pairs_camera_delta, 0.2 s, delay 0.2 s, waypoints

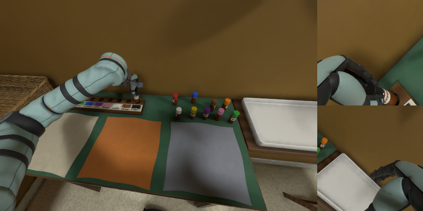R 429 24 224, 5 65 76, 19 -75 63, 81, tips 13 -10 103, 18 89 104, 3 90 105. L -99 -59 554, 5 65 76, -13 76 -64, 14, tips 13 -25 104, 17 -51 105, 3 -53 105. Base. Head 12 34. Camera 466, -5 -65 -76

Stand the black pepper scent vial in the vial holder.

R: position x=+0 y=+0 z=-1 rotation rx=+0.1 ry=+0.0 rz=+0.0 | L: position x=+2 y=+3 z=+4 rotation rx=-0.3 ry=-0.1 rz=+0.0 grip=-14 thumb thumb_x=+2 thumb_y=-15 thumb_z=-5 index index_x=+0 index_y=+10 index_z=-3 middle middle_x=+1 middle_y=+4 middle_z=-2 | base forward=+0 left=+0 turn_left=+0.0 | head pan=-0.3 tilt=-0.2
